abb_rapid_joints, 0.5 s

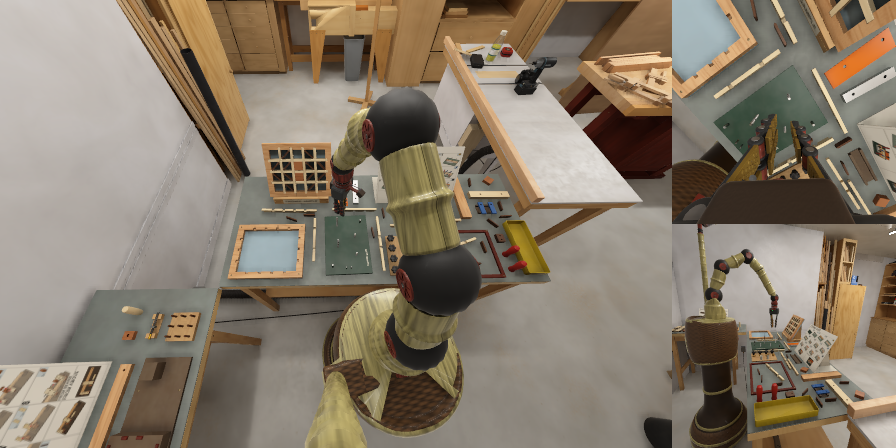R joints -4 19 32 95 -1 34 -44, 571 35 1063, 0 -1 -100, 75 -67 0, 21. Torso joints 410. Base. Camera 44 178 1885, 48 -11 -87, -22 -98 0
MoveAbsJ [-3.7,18.9,31.7,95.5,-0.6,33.8,-44.0], vmax, fine, tool0;
g_MoveTo 21.5;
Set_torso [410.3];
Set_base [0.0,0.0,0.0];

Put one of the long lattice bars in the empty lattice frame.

MoveAbsJ [-12.9,31.1,28.7,82.4,-0.4,37.2,-45.4], vmax, fine, tool0;
Set_base [-0.1,0.0,0.0];
